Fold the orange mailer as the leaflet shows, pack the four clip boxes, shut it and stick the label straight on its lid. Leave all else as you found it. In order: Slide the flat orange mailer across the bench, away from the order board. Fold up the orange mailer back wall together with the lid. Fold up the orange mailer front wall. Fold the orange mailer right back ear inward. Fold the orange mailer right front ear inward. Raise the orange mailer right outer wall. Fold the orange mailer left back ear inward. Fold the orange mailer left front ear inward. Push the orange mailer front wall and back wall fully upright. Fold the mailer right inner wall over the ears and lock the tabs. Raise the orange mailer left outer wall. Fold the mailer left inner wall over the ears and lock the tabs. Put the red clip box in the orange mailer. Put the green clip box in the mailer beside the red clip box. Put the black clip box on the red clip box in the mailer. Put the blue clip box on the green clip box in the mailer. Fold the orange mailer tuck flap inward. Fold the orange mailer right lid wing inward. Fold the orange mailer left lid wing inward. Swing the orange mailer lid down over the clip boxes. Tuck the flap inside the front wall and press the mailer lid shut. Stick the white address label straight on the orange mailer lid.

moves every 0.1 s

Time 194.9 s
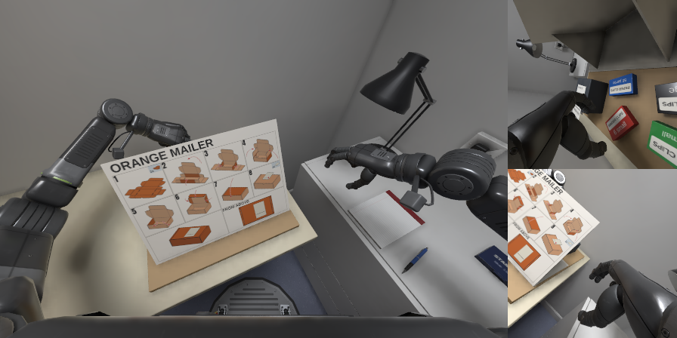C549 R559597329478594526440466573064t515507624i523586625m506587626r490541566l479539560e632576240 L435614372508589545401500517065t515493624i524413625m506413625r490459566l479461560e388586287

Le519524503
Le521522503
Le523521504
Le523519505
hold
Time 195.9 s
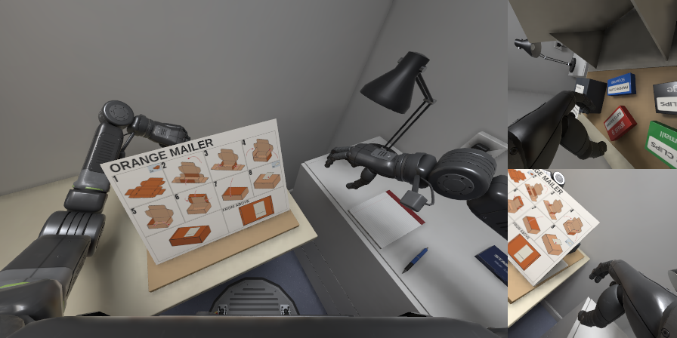C549 R559597329478594526440466573064t515507624i523586625m506587626r490541566l479539560e632576240 L435615372508589545401500517065t515493624i524413625m506413625r490459566l479461560e400599288

L500528500500501500500
L500525500
L501523499
L500521499
L500518499
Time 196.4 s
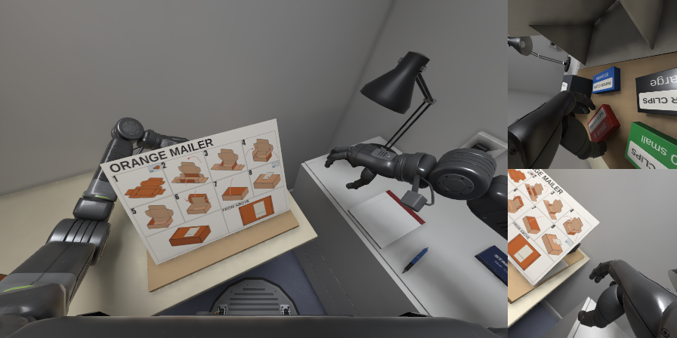C549 R559597329478594526440466573064t515507624i523586625m506587626r490541566l479539560e632576240 L435629372508589545402500518065t515493624i524413625m506413625r490459566l479461560e401603285

L499513500
L499507500
hold
L500500499
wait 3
Lt500493500i500506500m500506500
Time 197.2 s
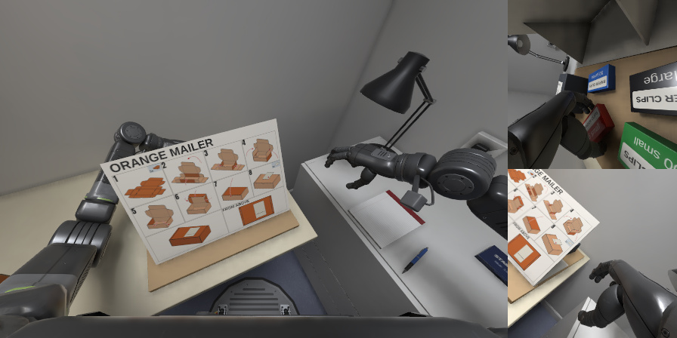C549 R559597329478594526440466573064t515507624i523586625m506587626r490541566l479539560e632576240 L435632372508589545402500518064t515492624i523414625m506413625r490459566l479461560e402604285

Lt500487500i500512500m500511500
Lt500487500i500513500m500512500
Lt500499500i500501500m500501500
Lt500497500i500499500m500501499r500500499l500500499
Lt500491499i500502500m500503499r500500497l500500497
Lt501487498i500504499m500506498l501500497
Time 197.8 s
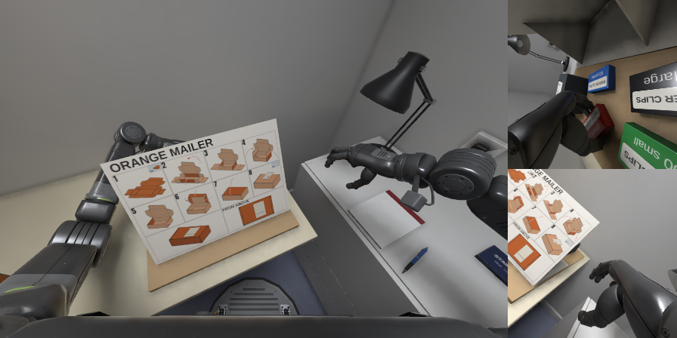C549 R559597329478594526440466573064t515507624i523586625m506587626r490541566l479539560e632576240 L435632372508589545402500518047t515483624i523421625m506421625r490459565l479461558e402604285

Li500505499r500500497
Lt501487498i500508499m500509498r500500497l501499497
hold
Lt500488498r500500497l500500498
Lr500499497l500500498
hold
L499492500
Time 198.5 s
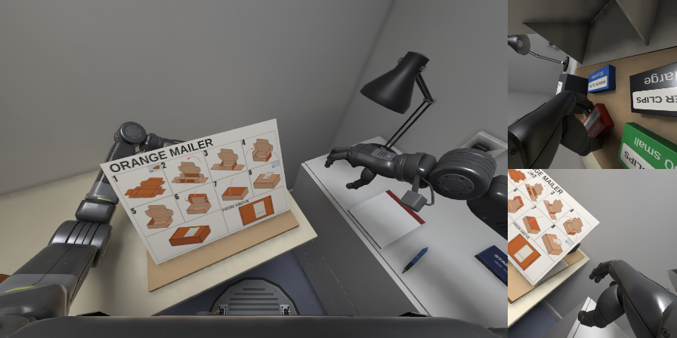C549 R559597329478594526440466573064t515507624i523586625m506587626r490541566l479539560e632576240 L435632372508589545402500518045t515482624i523422625m506422625r490459558l479460553e402604285

L499477500t500487498r500499498l500499498
L499464500
L499458499500499499500
L495464496500495497500r499499499l500499499e496495501
L490477492500489494500
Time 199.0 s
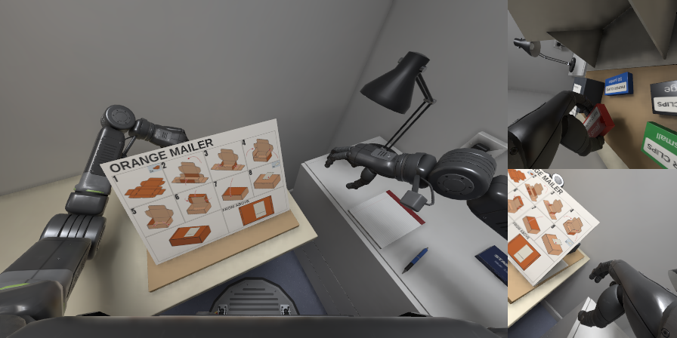C549 R559597329478594526440466573064t515507624i523586625m506587626r490541566l479539560e632576240 L434616372508589545401502515045t515482624i524422625m506422625r490458556l478459551e399600287

L485491488500485492500
L483498486501483491500
L483501486502482491500
L484502486503482491500
L484502487503482491500
